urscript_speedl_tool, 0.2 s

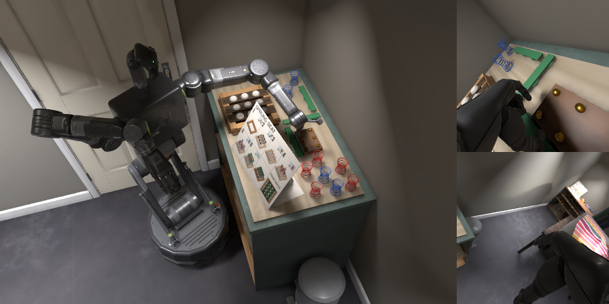R -306 1144 782, 0 100 0, 66 0 -75, 96, tips 15 -12 123, 21 106 124, 4 106 125, -13 107 122, -28 104 102. L 252 1540 1320, 0 100 0, -15 0 -99, 40, tips 15 -9 117, 15 -85 117, 6 -43 74, -10 -40 66, -21 -39 60. Base. Camera 1607, -6 79 61, 100 8 0

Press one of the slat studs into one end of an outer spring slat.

speedl(in_tool([0.000, 0.000, 0.000, 0.00, 0.00, 0.00]), a=5) # right
rq_move(0) # right
set_thumb([0.000, 0.000, 0.000]) # right
set_index([0.000, 0.000, 0.000]) # right
set_middle([0.000, 0.000, 0.000]) # right
set_ring([0.000, 0.000, 0.000]) # right
set_little([0.000, 0.000, 0.000]) # right
speedl(in_tool([0.000, 0.000, 0.000, 0.00, 0.00, 0.00]), a=5) # left
rq_move(163) # left
set_thumb([-0.001, -0.026, -0.035]) # left
set_index([0.002, 0.029, -0.035]) # left
set_middle([0.000, 0.000, 0.000]) # left
set_ring([0.000, 0.000, 0.000]) # left
set_little([0.000, 0.000, 0.000]) # left
set_base([0.000, 0.000, 0.00])
